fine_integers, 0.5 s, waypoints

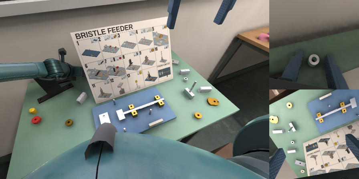R 358 -212 1157, 0 0 -100, 0 100 0, 110. L 646 169 821, 67 -21 -71, -29 -96 0, 38. Base. Head -12 50. Camera 105 -16 1257, 63 -13 -77, -21 -98 0
35846,-21217,115730,2,-31415,4,11000,64572,16931,82125,27712,-4144,11430,3841,0,0,0,-2105,8714

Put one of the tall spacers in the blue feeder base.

35871,-21219,115741,2,-31414,4,11000,64539,16870,82128,27713,-4154,11433,41,-14,-1,1,-2104,8711
